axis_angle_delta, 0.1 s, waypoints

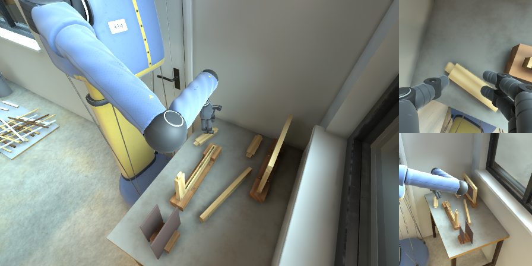R 451 202 95, 13 24 -96, 40 -90 -17, 57, tips 0 -41 176, 15 40 178, -15 39 178. Base. Camera 922 -527 929, -42 55 -72, 79 62 2

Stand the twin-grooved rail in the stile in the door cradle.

position: -0.3 2.1 -1.6; rotation: -0.31 -0.04 0.95 30.3; gripper: 5.8; thumb: 0.0 0.0 0.0; index: 0.0 0.0 0.0; middle: 0.0 -0.1 0.0
base: 0.0 0.0 0.0
